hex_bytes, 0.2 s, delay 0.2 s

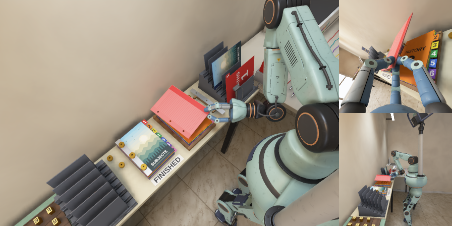R 110 679 474, -99 9 9, 11 97 22, 0, tips 0 -9 145, 5 4 145, -5 4 145. Base. Camera 803, -5 82 57, 100 6 0

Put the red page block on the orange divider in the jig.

7F38217F780780E818B42800800800800800800800800800800800800
